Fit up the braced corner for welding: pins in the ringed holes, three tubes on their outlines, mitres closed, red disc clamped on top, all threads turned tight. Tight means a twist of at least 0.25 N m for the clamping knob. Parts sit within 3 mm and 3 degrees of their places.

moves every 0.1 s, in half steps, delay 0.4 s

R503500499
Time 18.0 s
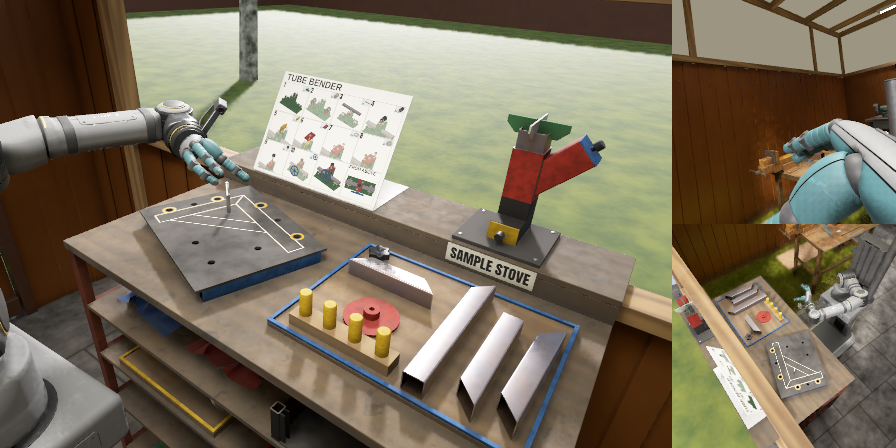C529 R466575412580543458476460412081t513490603i518589604m503590605e377569400

hold
R500498500501498504500
R499494502501496509500
R497490501501494515500e492488491
R496488501501490523500e489486488
R491484501503486530500e486480485
R489482503503482537500e485474481
R489478503502478540500e485468476
R487476502502472547500e484464472
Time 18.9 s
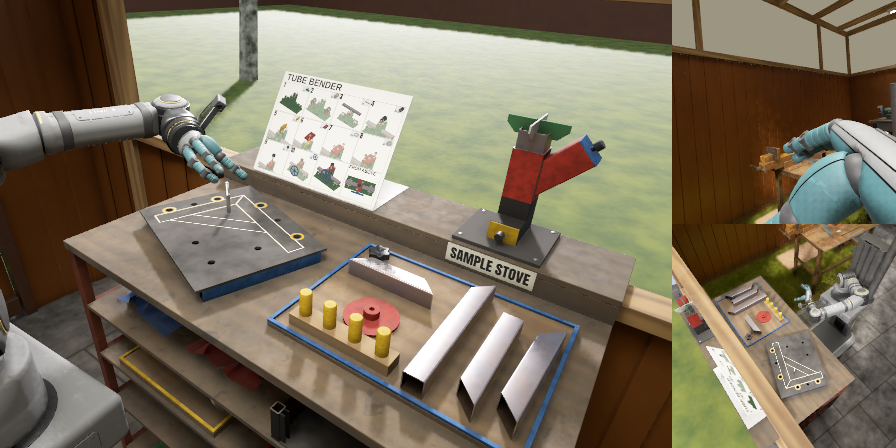C529 R465574413578550462483459411081t513490603i518589604m503590605e376567399

R484474503501466551500e484458465
R482472503501460555500e483456461
R482472503499452556500e485454455
R481470500498444558500e488452452
R482468498496436560500e492450447
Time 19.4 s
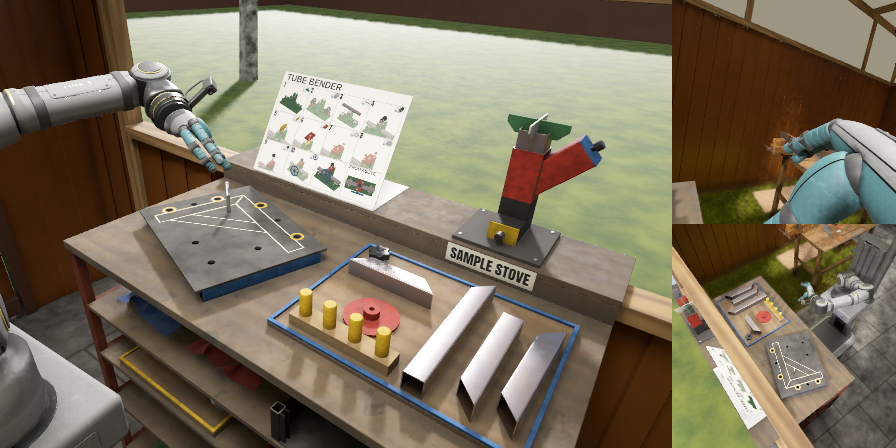C529 R461570414561576477516460410081t513490603i518589604m503590605e372559393

R482468496496430558500e497448442
R485470495495422555500e501448439
R488470492496414551500e508448435
R493472489496408545500e514450435
R499476489498404539500e521452433
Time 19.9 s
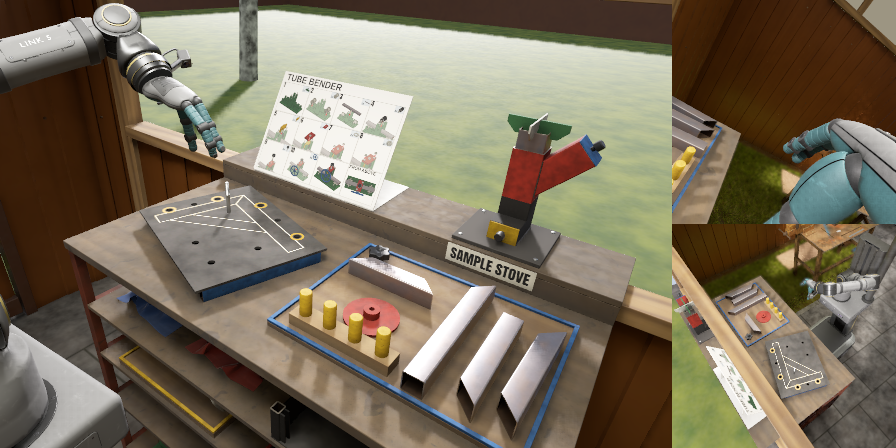C529 R455564415526597496569479431081t513490603i518589604m503590605e369548381

R506482487500400532500e529454436
R515486486502398526500e537458436
R521494486505396518500e542462440
R529502488508398509500e549466444
R537512491510402501500e554470450
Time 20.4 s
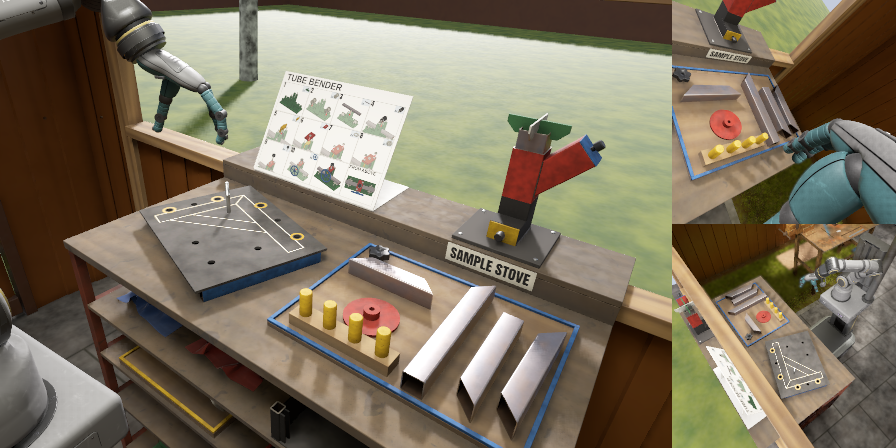C529 R452558413491600499600509499081t513490603i518589604m503590605e373536365

R544520493512406495500e560474456
R547530496514410490500
R551540499515416486500
R553550504517422480500
R554558507517428478500
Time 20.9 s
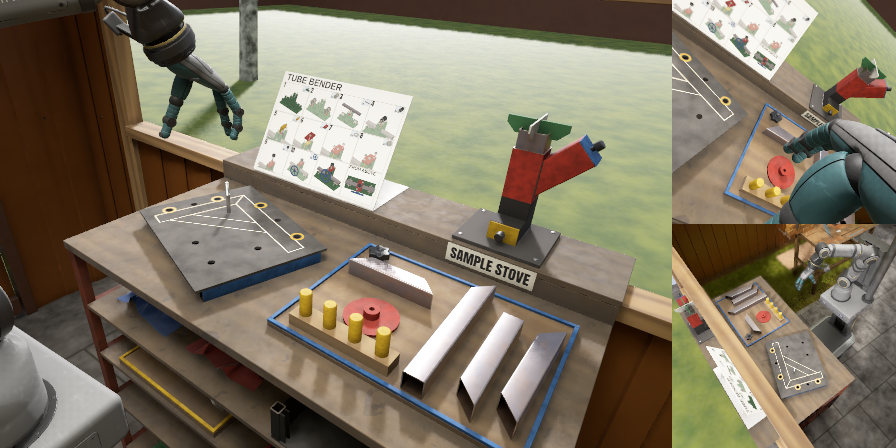C529 R459559410487599495568513572081t513490603i518589604m503590605e385528352

R553566511516434476500
R549572511515442473500
R546576513514448471500
R543576512512454470500
R538578512509458471500e553508506
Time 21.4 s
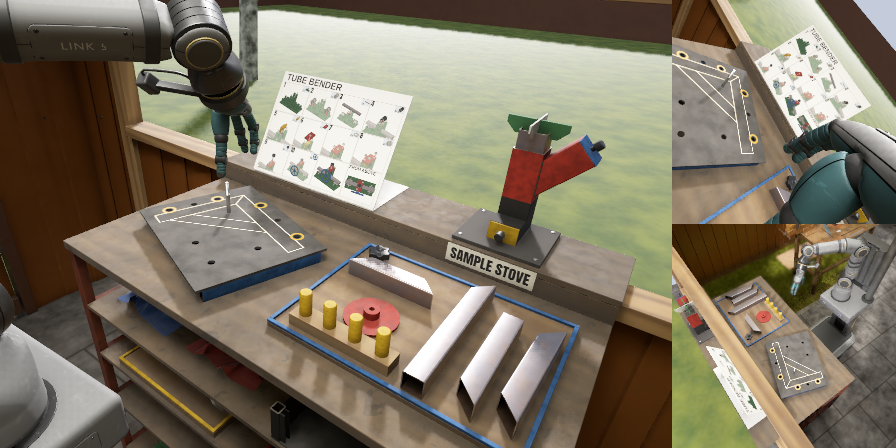C529 R471571411503600504512496599081t513490603i518589604m503590605e400525347

R532578510507462471500e546510513
R529576509505466472500e541510517
R525570506502470473500e537510516
R522564505501474477500e532510517
R518560504500478479500e529510515
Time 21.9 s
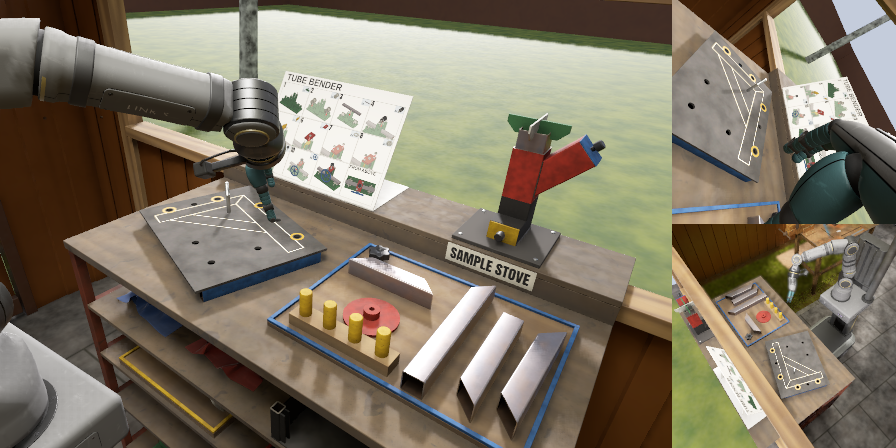C529 R481589414522596517473489596081t513490603i518589604m503590605e414527348

R514552502500480481500e523508514
R511544499499484483500e519508512
R508536501498488487500e513506511
R506526500499492491500e510506509
R504516499498494493500
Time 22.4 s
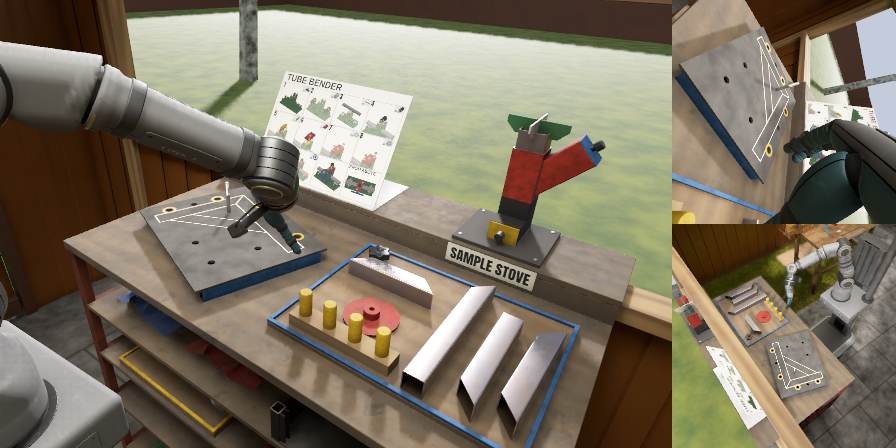C529 R487604416535591524452495587081t513490603i518589604m503590605e422529352

R503508499499496496500
hold
hold
hold
R502504501t500505501i500495501m500494500
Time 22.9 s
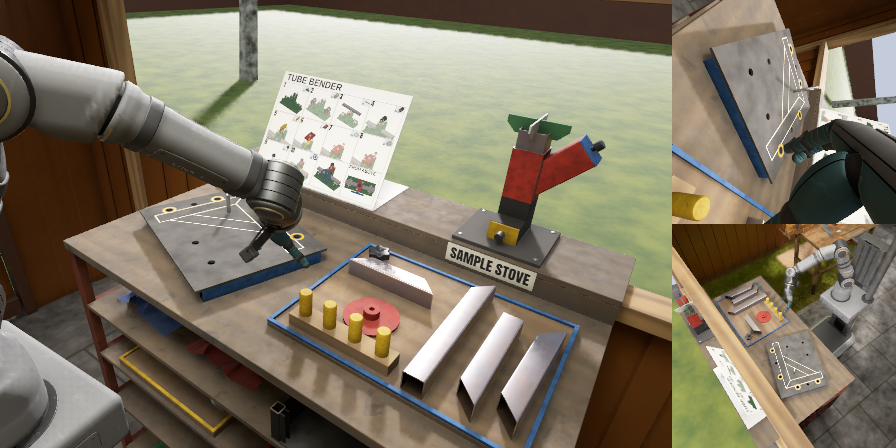C529 R488610415540588526445500584081t513490603i518589604m503590605e424530354

R502508501t500511501i500489501m500489500
R504512501t500511501i500488501m500488500
R504516499t500512500i500489500m500488500
R504520499t500511500i500489500m500488500
R504522499t500511500i500489500m500488500
R504522499t500503500i500499500m500499500
R504522499t500507500i500497500m500498500
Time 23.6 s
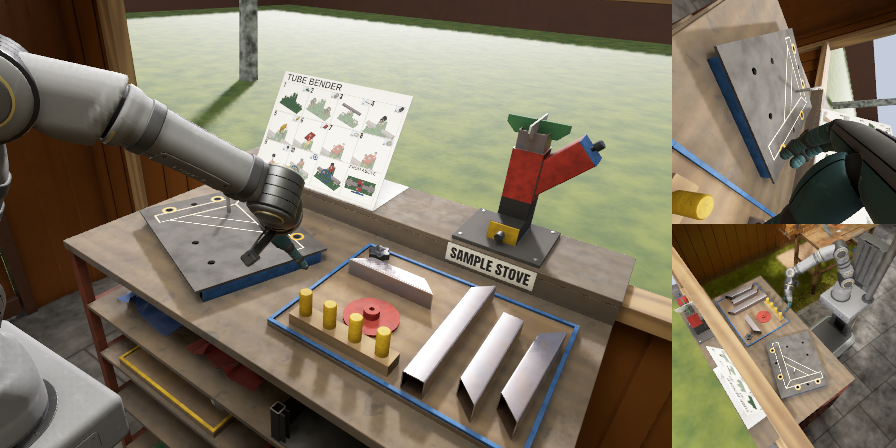C529 R489612415540588526445500584065t513500605i518577606m503578605e425531354

R504522499t500503500i500496500m500496500
R504522499t500504500
R505522497t500503500m500498500
R505522497t500510499i500494499m500497499
R504522499t500501500i500500499m500499500
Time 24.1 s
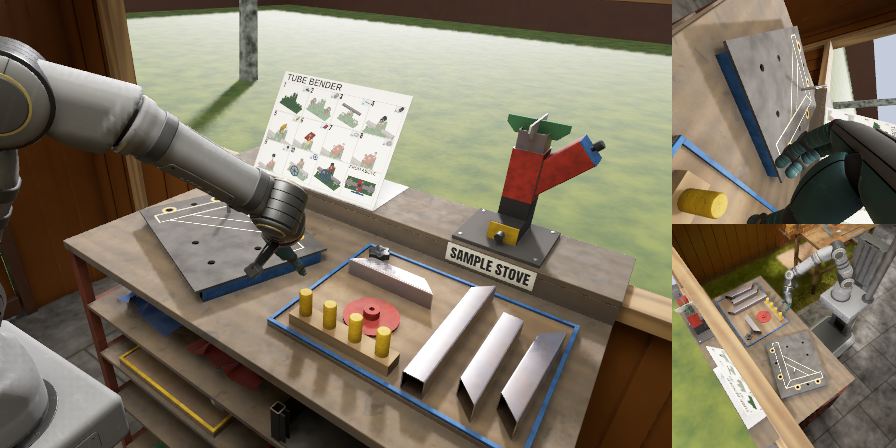C529 R490617415540588526445500584044t513512605i518568606m503568605e428532355

R504522499i500501500
R504522499
R504522499
R504522499
R506522500
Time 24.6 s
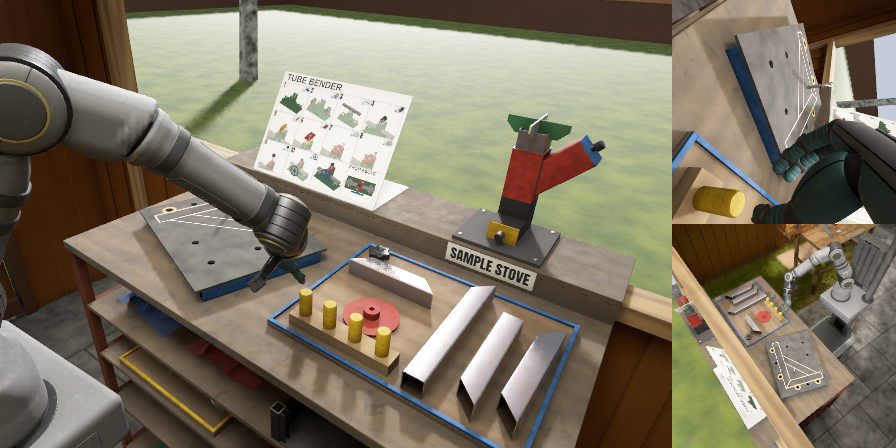C529 R491623415540588526445500584032t513518604i518562605m504563605e431534356

R508526501
R510528503
R512532508
R515532511
R514528509
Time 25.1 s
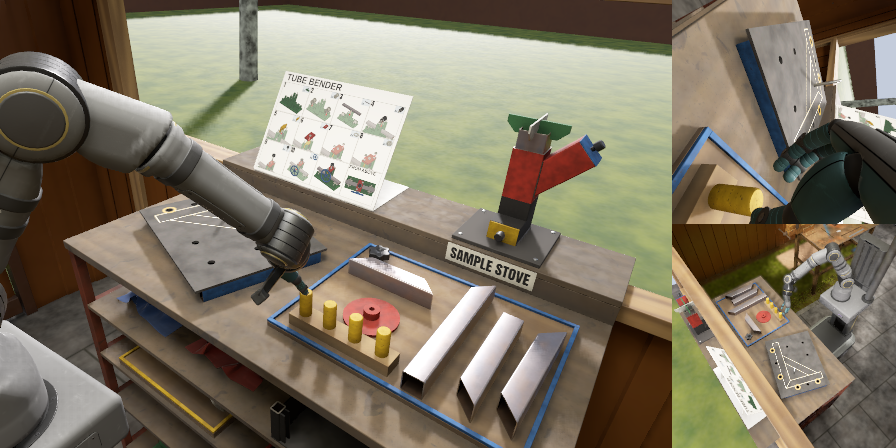C529 R492628415540588526445500584035t513516605i518564605m504563605e435536357

R511520506
R505512504
hold
hold
Rt500503500i500497500m500497500
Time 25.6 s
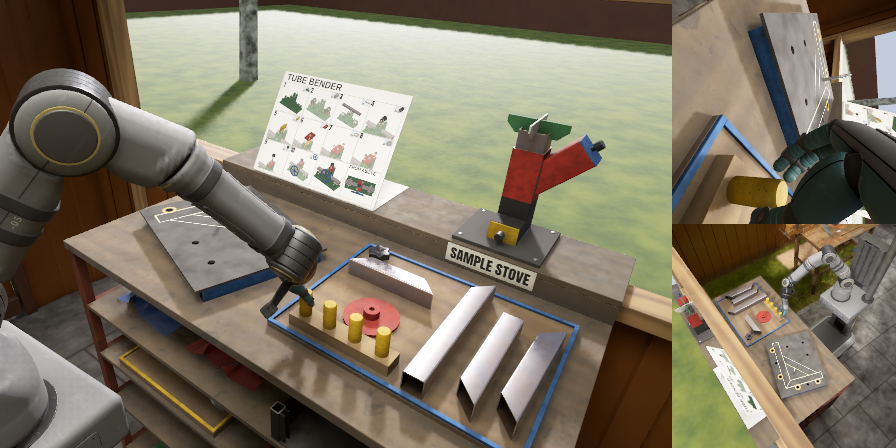C529 R495635416540588526445500584035t513516605i518564605m504563605e440541359

Rt500509500i500491500m500491500
Rt500505500i500495500m500496500
Rt500506499i500496499m500498499
Rt501511497i500493498m500497499
Rt501516495i500490497m500495498
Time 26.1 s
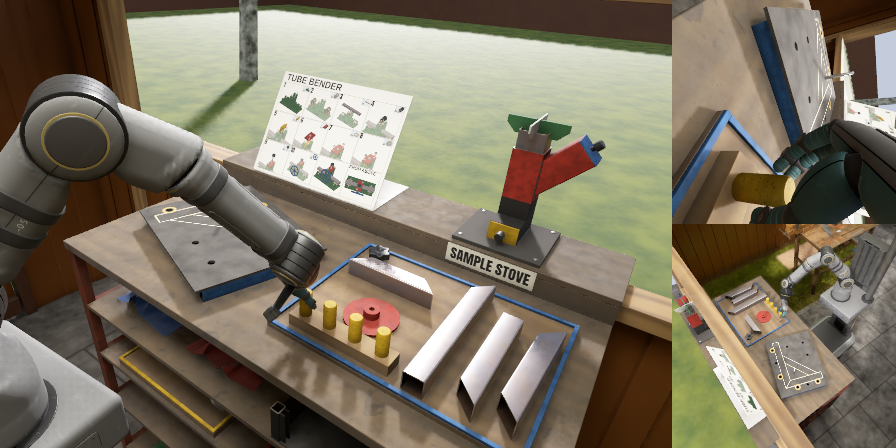C529 R495636417540588526445500584029t513518605i518560606m504560605e441541359

Rt501514496m500495499
Rt501512497
hold
hold
hold
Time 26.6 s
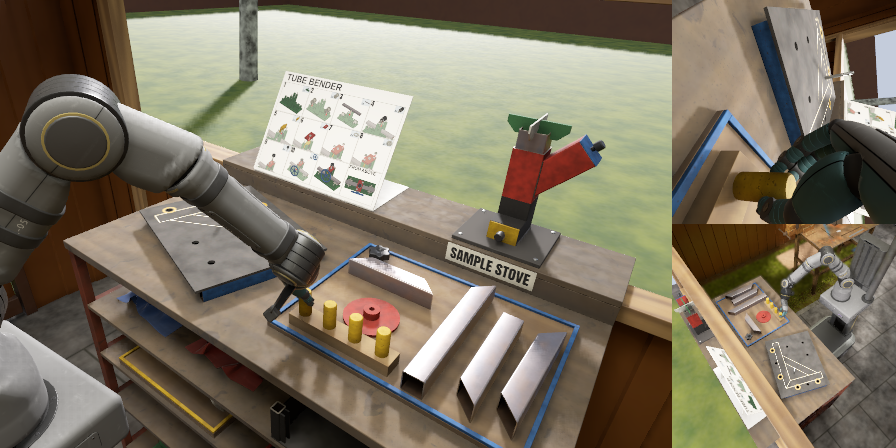C529 R495636417540588526445500584018t513525604i518556605m503555604e441541359

R500482500
R500464500
R500442500t502513496i499490497m500496499
R500428500
R500408500
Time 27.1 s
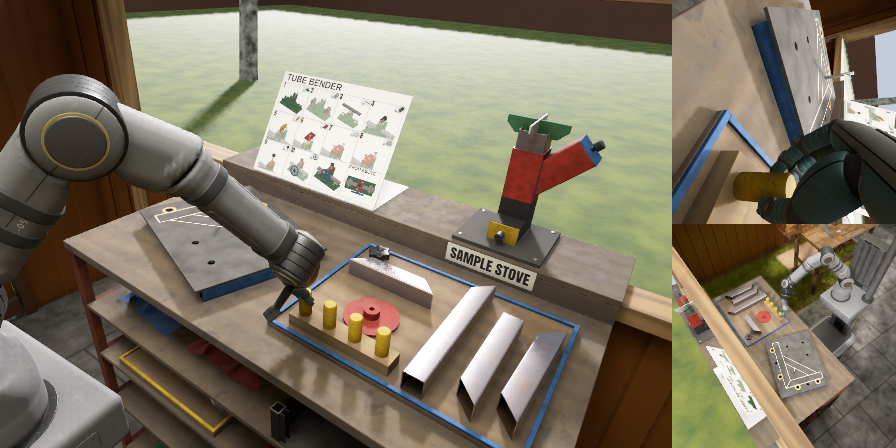C529 R495636417540588526445500584018t513525604i518556605m503555605e440541359

R500396500
R500398500
R500414500
R500446500
hold
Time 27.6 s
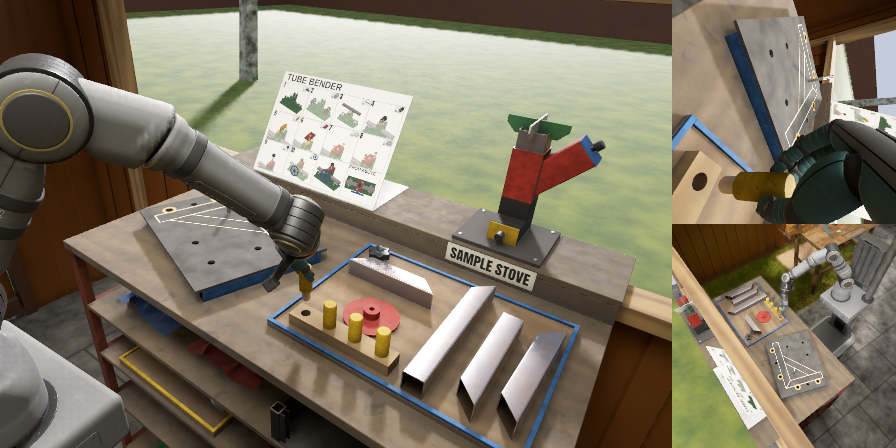C529 R495617417540588526445500584018t513525604i518556605m503554605e432534357

hold
R502500501
hold
B502503499
B507510497
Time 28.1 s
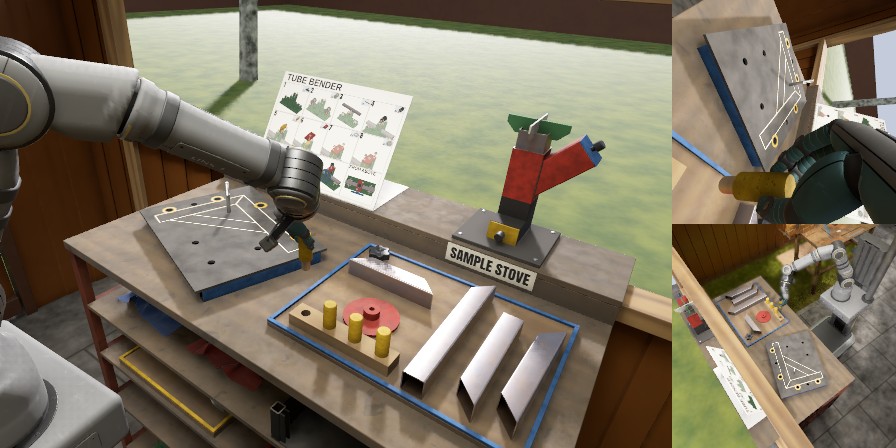C529 R495606416540588526445500584018t513525604i518556605m503554605e427532355

B515521494
B524532490
B530540488
B534546486
B537549485
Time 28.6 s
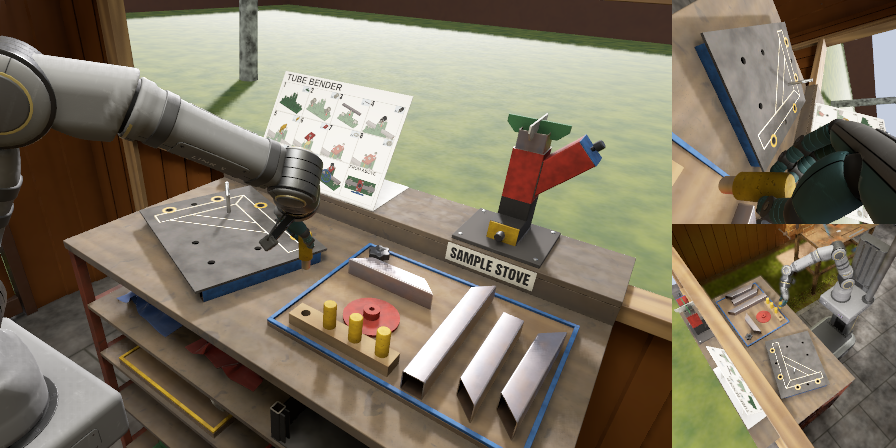C529 R494606420540588526446500584018t513525604i518556605m503554605e426532360

B537549485
B535547486
B531542487
B525534489
B517524493
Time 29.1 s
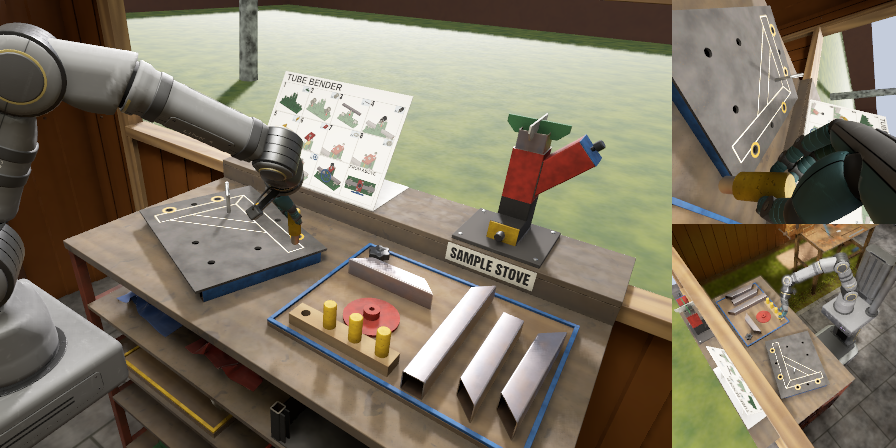C529 R487606444541588524450500587018t513525604i518556605m503554605e416532386

B509513496
hold
hold
hold
hold
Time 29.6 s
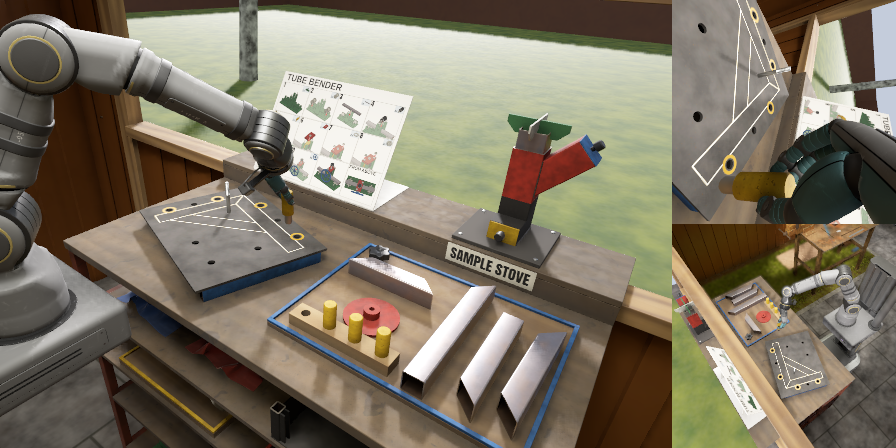C529 R483606459542588522453500588018t513525604i518556605m503554605e410532404

hold
hold
hold
R500502500
R500516500e500516500
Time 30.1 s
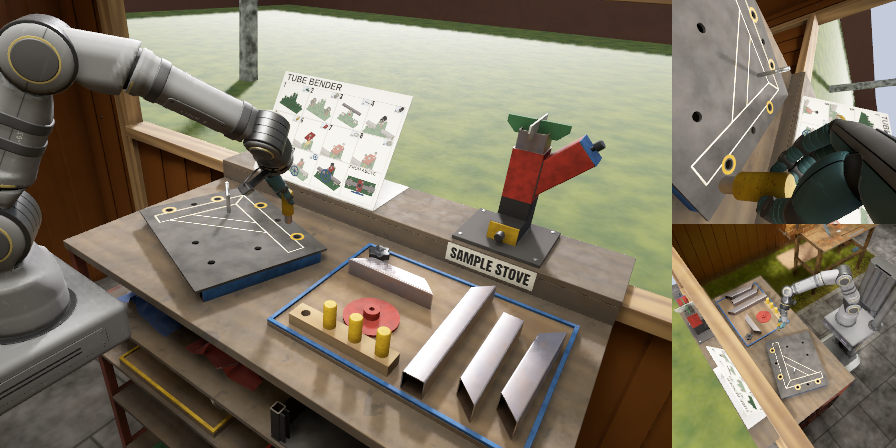C529 R483606459542588522453500589018t513525604i518556605m503554605e410532404

R500534500e500534500
R500550500e500548500
R500556500e502550501
R500552500e502548501
R500546500t501512496i499489497m501496498e500546500
R500542500e498546499
R500532500e494546498
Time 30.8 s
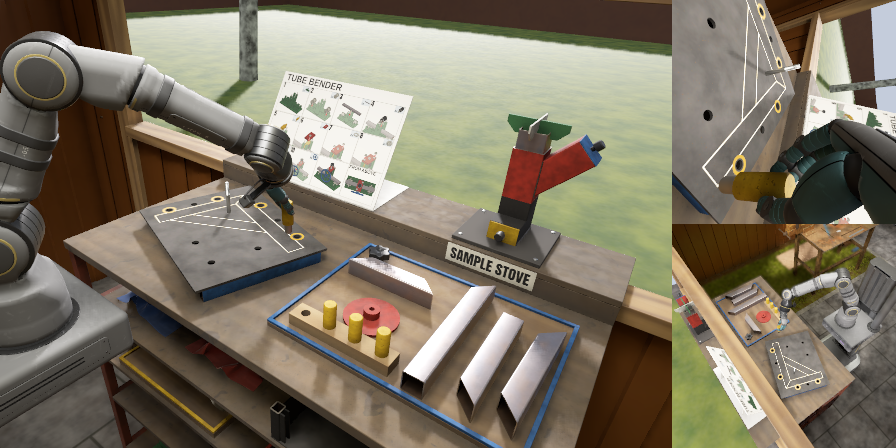C529 R483615459542588522453500589018t513525604i518556605m503554605e411540404

R500516500
hold
hold
hold
hold
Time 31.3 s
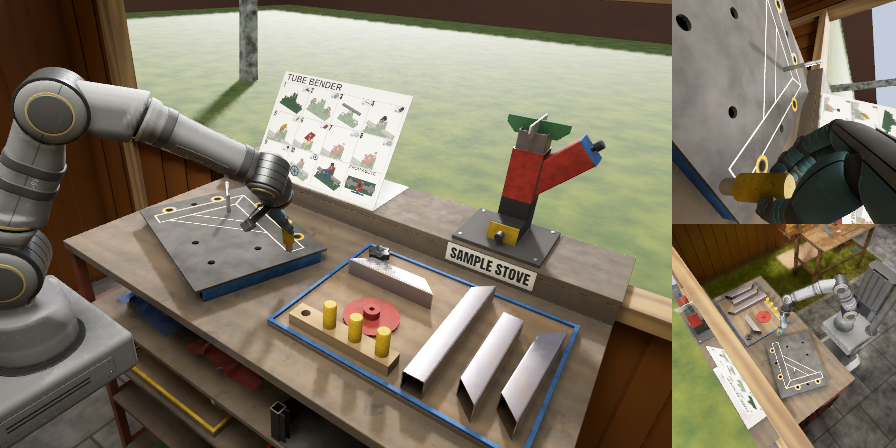C529 R483624459542588522453500588018t513524604i518555605m504554604e410550404

hold
R502496513
R504492533
R509490564501500503500
R512492588503500503500
R512506600503500503500
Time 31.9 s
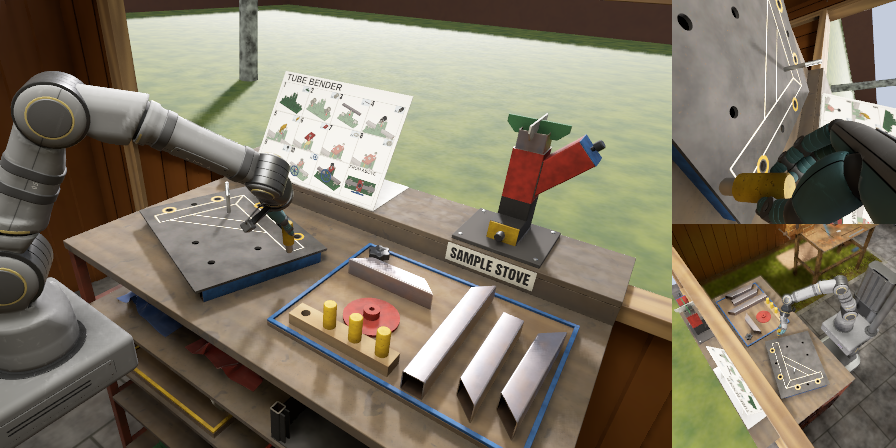C529 R483624459542588522454500589018t513524604i518555605m504554604e411550404

R511522596503500503500
R510528575
R507524551
R502512526
hold
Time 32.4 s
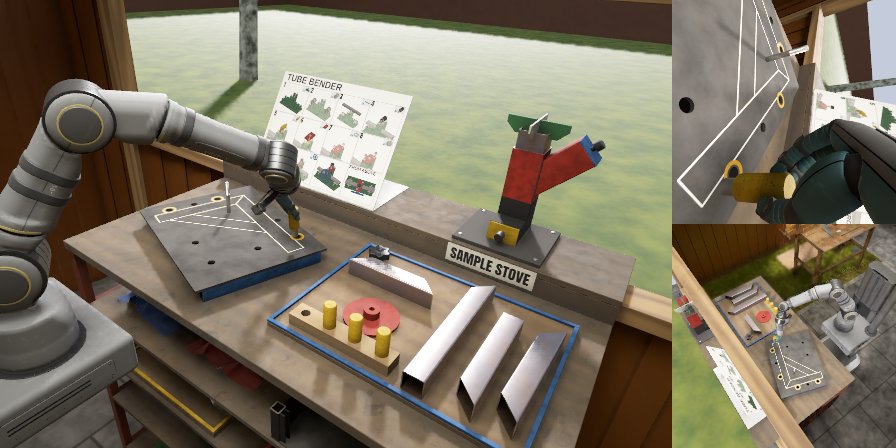C529 R486625478540589523453498588018t513524604i518555605m504554604e417555411

hold
hold
hold
R500500500499500502500
R500500500496500505500
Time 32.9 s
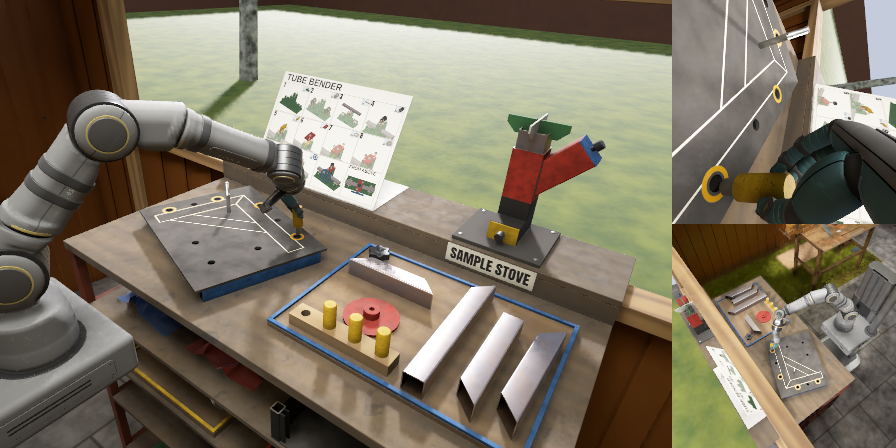C529 R487628485540589524453497588018t513524604i518555605m504554604e420558414

R500504500496500507500
R499506502494500504500
R498512499
R498514499
R501512498
R500508500
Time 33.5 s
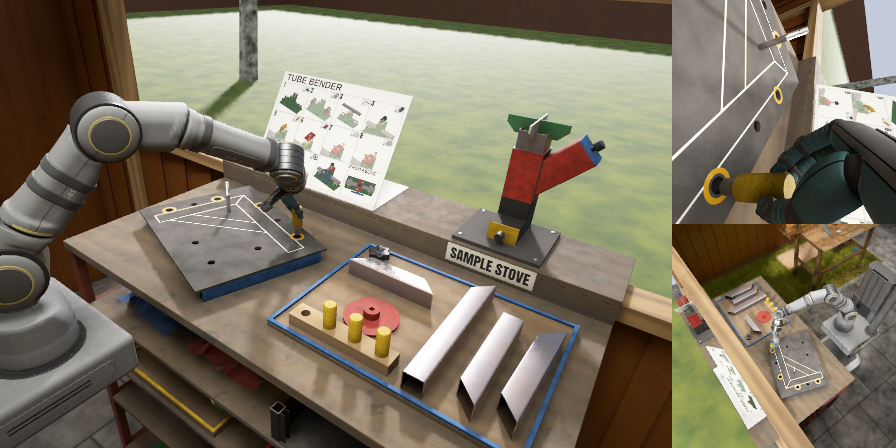C529 R487629485537590522454498589018t513524604i518555605m504554604e421559415

hold
R500500500
hold
hold
R500506500
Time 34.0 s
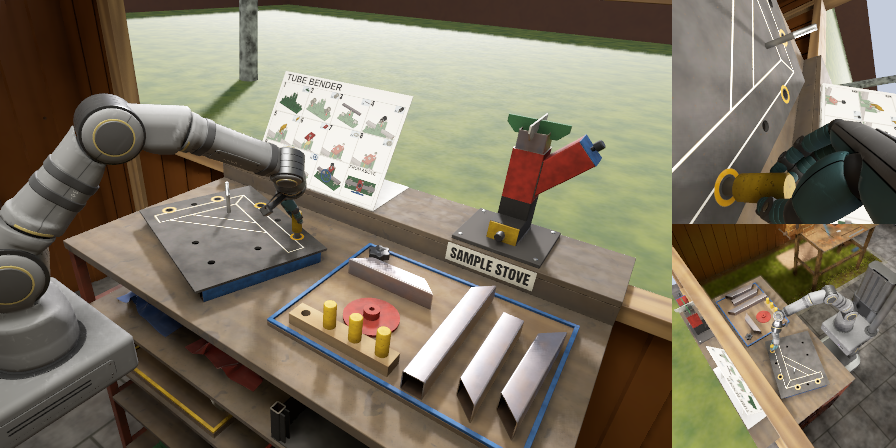C529 R486632485537591521454498589018t513524604i518555605m504554604e421560416

R500514500499500502500
R500520500
R500520500t501510497i499493498m500498499
R500512500t500503500i500498500m500499500
Rt500499500i500501500m500501500
Rt500499500i500501500m500501500
Rt500498500i500502500m500502500
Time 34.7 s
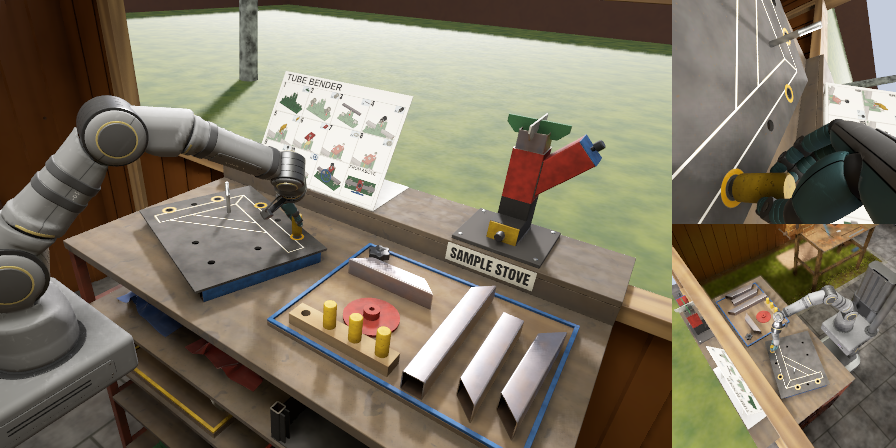C529 R487635485536591521454498589018t513524604i518555605m504554604e423561416

Rt500498500i500502500m500503500
Rt500495500i500504500m500505500
Rm500505500
Ri500503500m500504501
Rt500498500
hold
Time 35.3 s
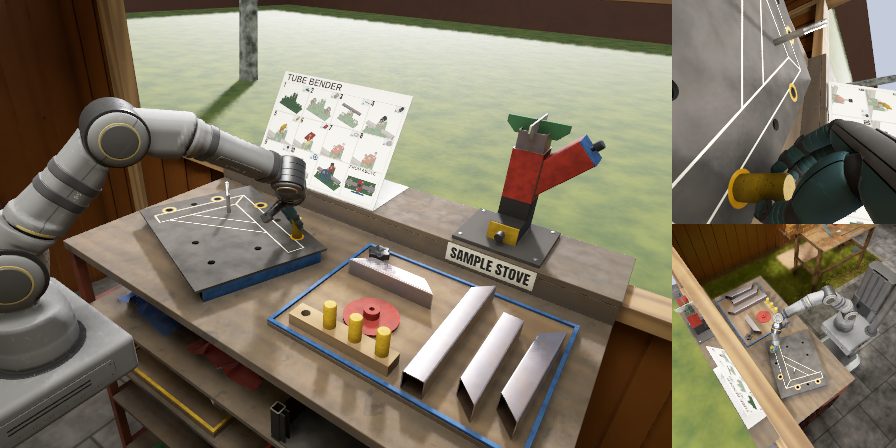C529 R487636485536591521454498589024t513521604i518558605m504557604e423561416

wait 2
R497490497
R492478493
R486460485
R485450474500502500500t500498500i500502500m499502500
R496454446500508500500
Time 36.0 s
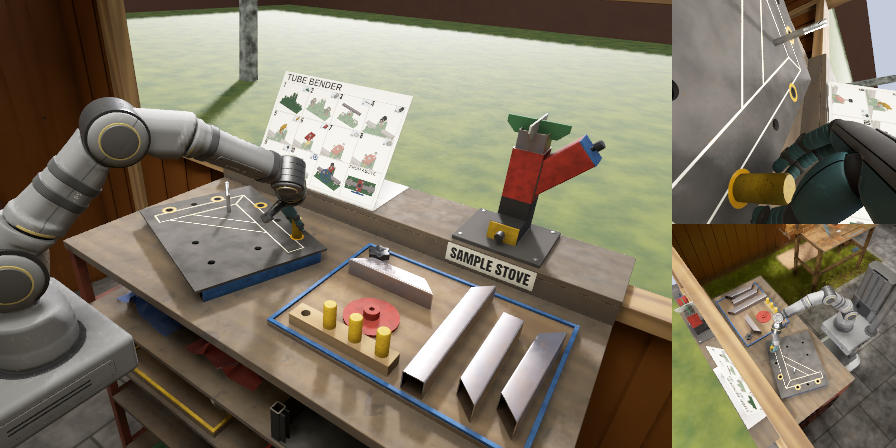C529 R486635485536591521454498589032t512517604i518562605m504562605e423561416

R510466417501514498500
R522478393501516496500
R527484383501518496500
R531488378499520496500
R531492378499520497500
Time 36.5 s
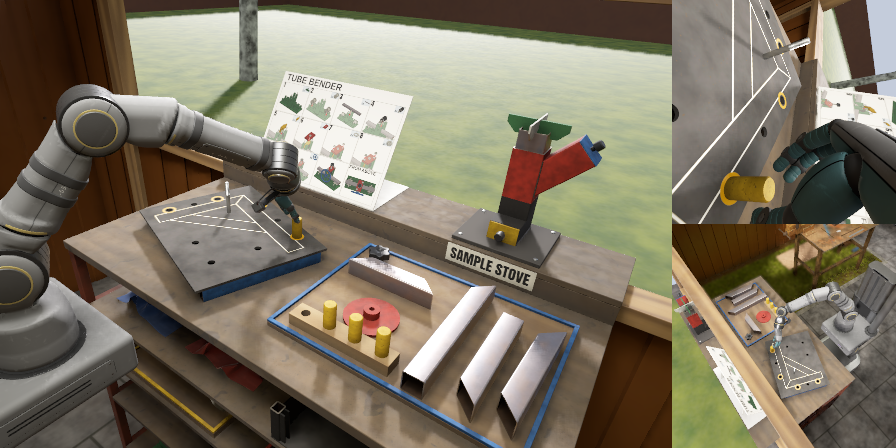C529 R485626476538591519458498591036t512515604i518564605m503564605e416554410

R531496378499520497500
R531500378501520496500
R529504377501520496500
R531508378499520496500
R530514379499520497500
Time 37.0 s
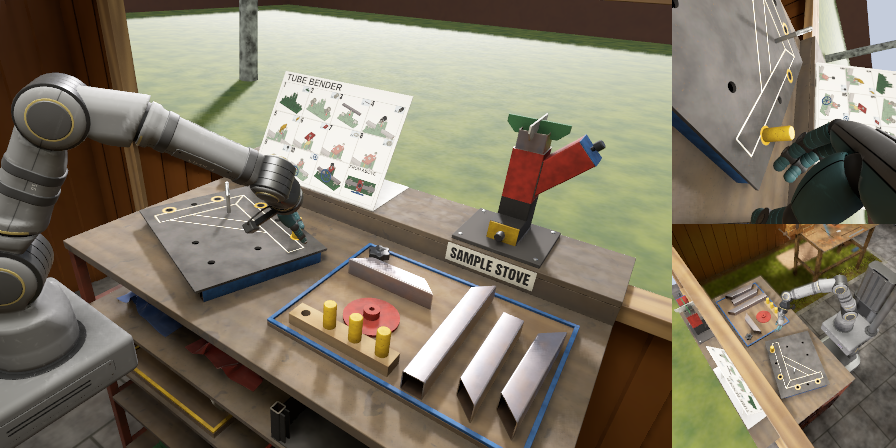C529 R492623447543589513472499596036t512515604i518564605m503564605e411550401

R531518384499520496500
R524514405499516496500
R518510432499512497500
R510506463
hold
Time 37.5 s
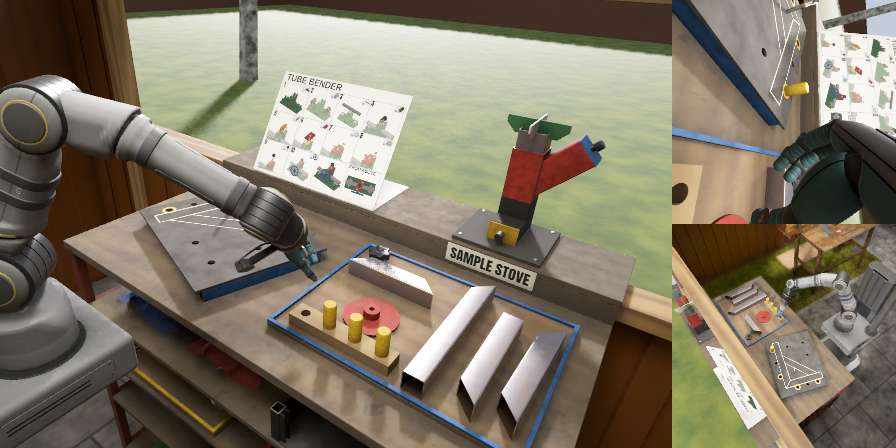C529 R499625417548588506489499599036t512515604i518564605m503564605e412550395

hold
hold
hold
hold
hold
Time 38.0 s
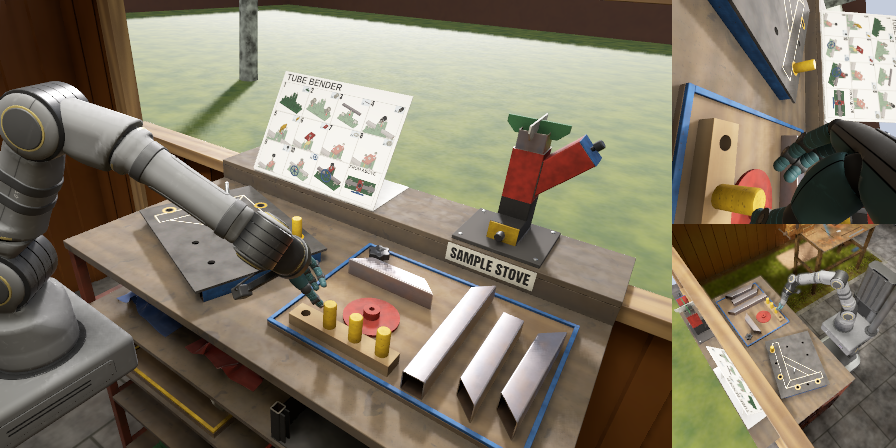C529 R501627408549587503494500600036t512515604i518564605m503564605e413550393

R501498503
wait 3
R503504503
R506512502
R510520503
R514528502
R518534502
R520534502
R516528501
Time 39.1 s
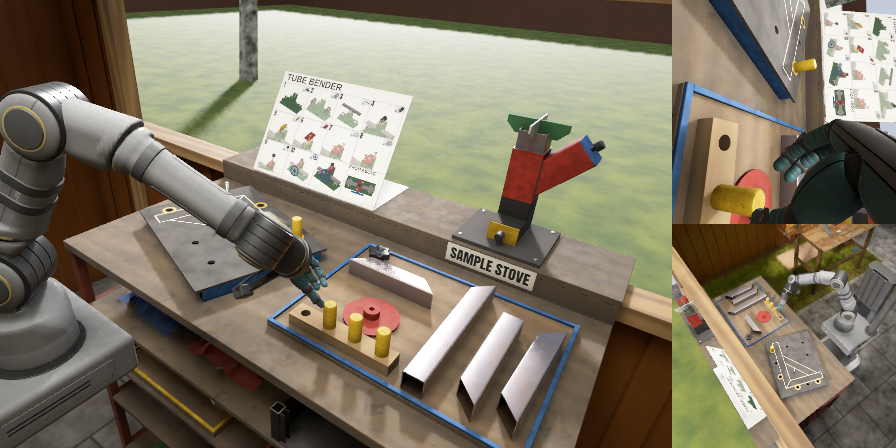C529 R501628408549587503494500600036t512515604i518564605m503564605e415551393

R512520502
hold
hold
hold
R500500500t500506500i500495500m500494500
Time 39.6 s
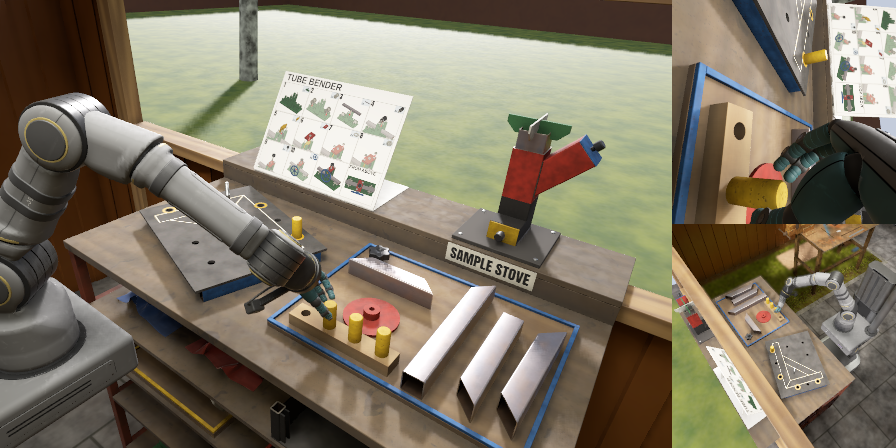C529 R505635409549587503494500600036t512515604i518564605m503564605e420555393

Rt500511500i500489500m500488500
Rt500506500i500493500m500494500
Rt501505499m501499499
Rt501508498i499496499m501500499
Rt501514496i499493497m500497498
Rt501512497m500497499
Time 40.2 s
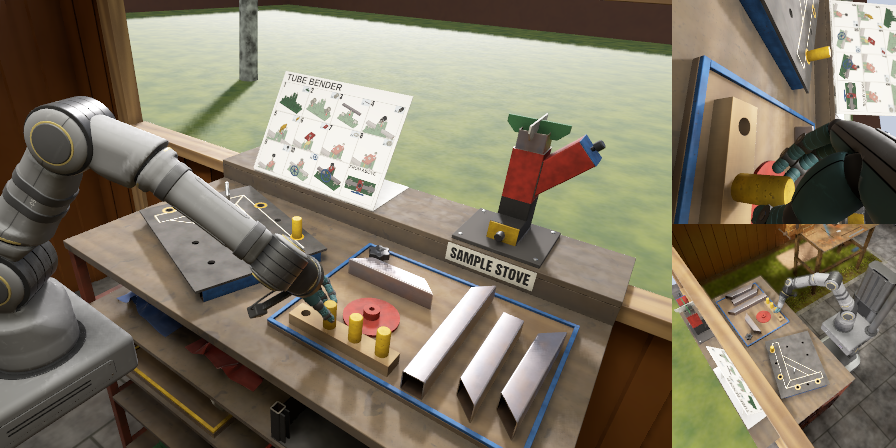C529 R506636409549587503494500600023t512522604i518557605m503556606e421555393

Rt501512497i500491497m500496499
hold
Rm500496499
hold
hold
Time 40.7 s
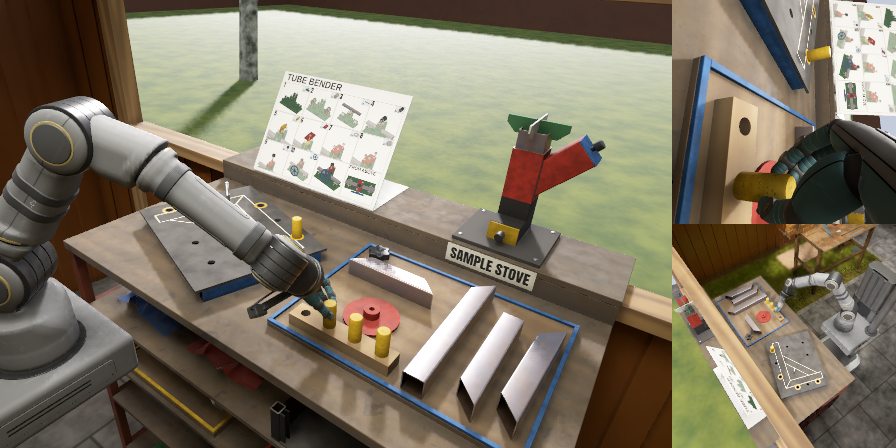C529 R506636408549587503494500600018t513525604i517556605m503556604e421555393

R501490503
R501480503
R499464502
R499450504
R493444517500498500500
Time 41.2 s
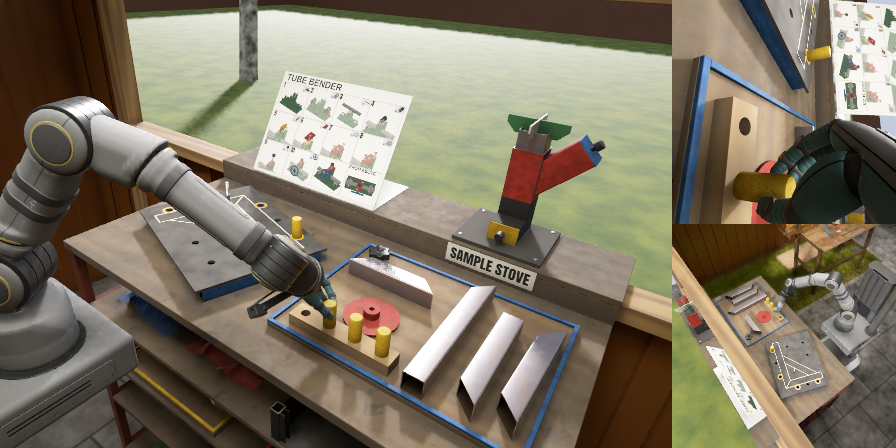C529 R506636409549587503494500600018t513525604i518556605m503555605e420555393

R484446537500496500500
R472460567500492500500
R463472589500488500500
R458482606500486500500
R453486613500484500500
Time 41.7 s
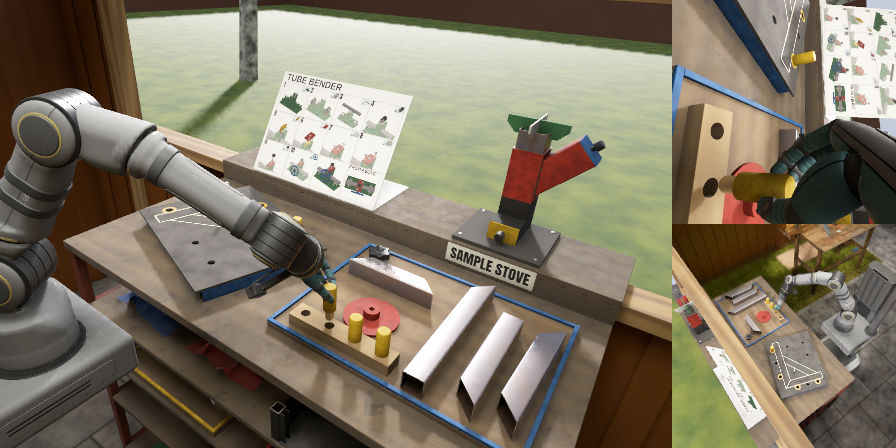C529 R505625412549587504493500600018t513525604i518556605m503555605e415552394

R453490615500484500500
R452494617500484500500
R452496617500484500500
R452498617500484500500
R453498615502486501500t500512497
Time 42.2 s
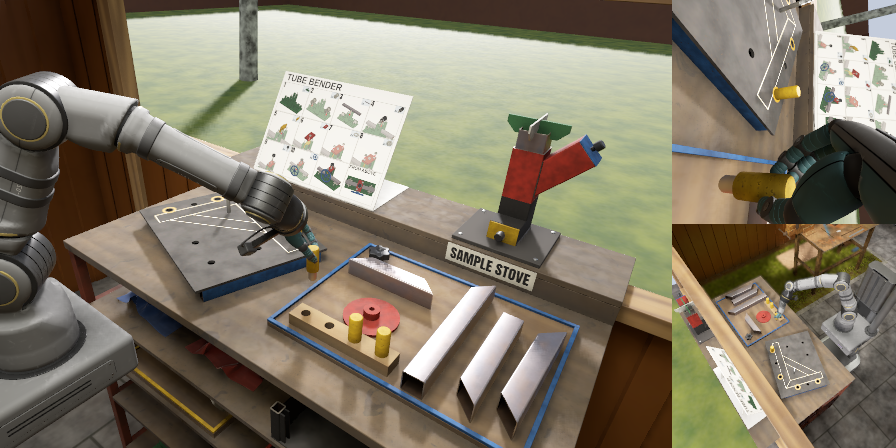C529 R495621436548587509482500598018t513525604i518556605m503555605e408548399

R453498615502486501500
R453498615502484501500
R453498615500484500500
R452498617500484500500
R452498617500484500500
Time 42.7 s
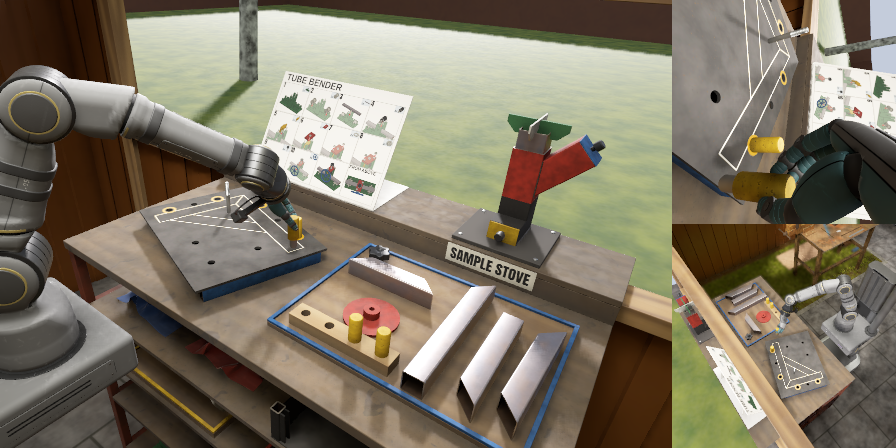C529 R484621464547587515470500595018t512525604i518556605m503555605e406548404

R453502615500484500500
R453506613502484501500
R453512613502486501500
R454518611502486501500e511534562
R456524606500486500500
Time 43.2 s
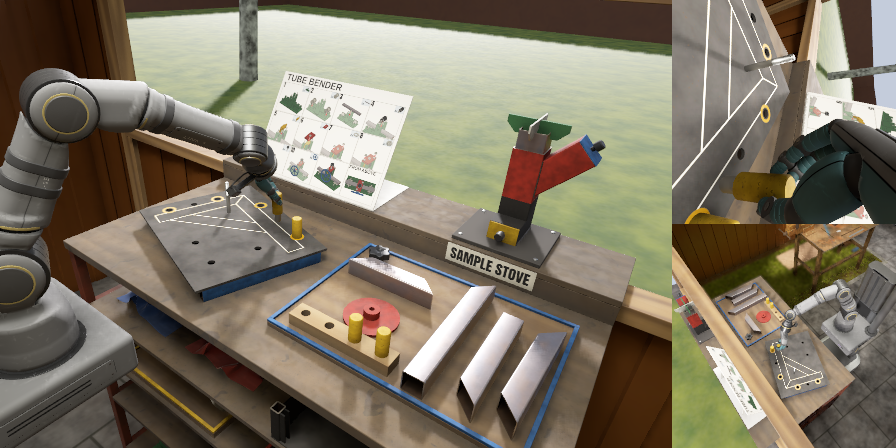C529 R472621492544587521457500590018t512525604i518556605m503555605e409551413

R462524593501488498500
R474520569503490499500
R481512546
R491504522
R498500508500498500500
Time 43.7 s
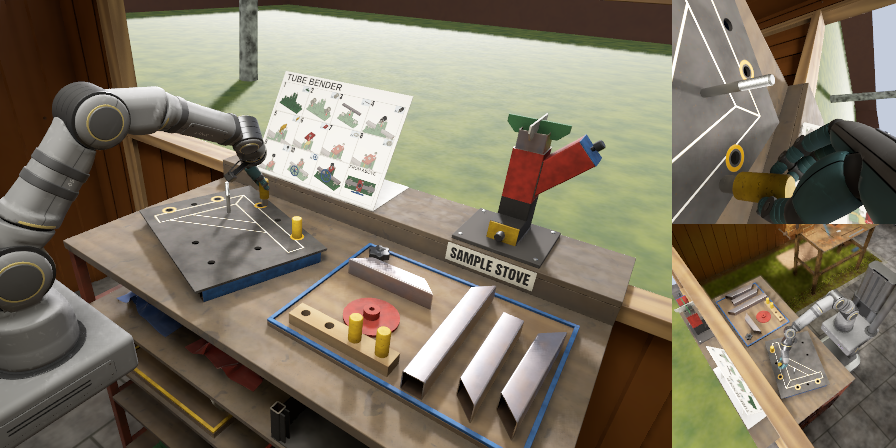C529 R462626518541588525447500585018t512525604i518556605m503555605e412560427

hold
hold
hold
hold
hold
